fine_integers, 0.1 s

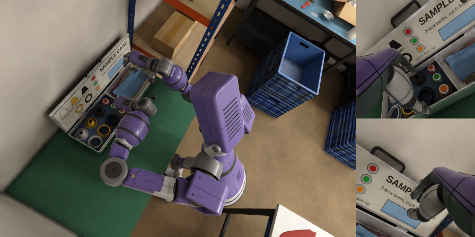R 602 -233 247, 43 -1 -90, 90 -4 43, 22, tips 15 28 124, 21 64 126, 4 65 125, -13 66 122. L 517 -44 174, 10 -1 -100, -99 4 -10, 57, tips 15 3 125, 15 -96 126, 6 -44 74, -10 -40 66. Base. Camera 287 357 1175, -4 -45 -89, -87 -42 25
60174,-23308,24730,20159,19238,4468,2173,1523,2812,12427,2082,6450,12555,392,6520,12527,-1269,6557,12184,51672,-4447,17428,-21257,22208,-1111,5742,1498,267,12453,1529,-9584,12563,606,-4366,7450,-979,-4008,6616,0,0,0

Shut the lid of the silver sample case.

60941,-20839,26650,19667,18942,5075,2196,1532,2760,12443,2080,6490,12566,391,6551,12536,-1273,6565,12108,50459,-1998,18083,-21297,22087,-1122,5703,1505,259,12455,1537,-9512,12560,572,-4404,7405,-981,-4032,6594,-10,9,0
